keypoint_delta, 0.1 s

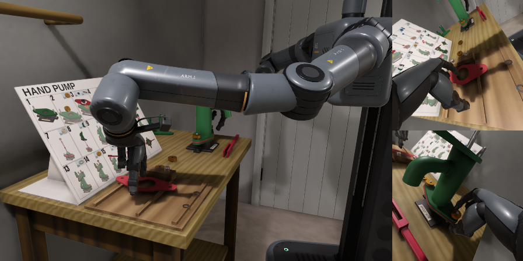R 64 269 1079, -18 97 -16, -97 -20 -12, 22, tips 17 21 123, 26 75 125, 6 44 75, -13 40 67. L -133 280 611, 0 100 0, 8 0 -100, 49, tips 17 -2 124, 28 -91 125, 6 -44 75, -13 -40 67. Base. Camera 326, 0 26 97, 100 -1 0

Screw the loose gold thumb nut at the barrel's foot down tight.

R502500501486497497515503501t500500500i499489498m500500500r500500500 L501500500t500500500i501500500m500500500r500500500 B500500500
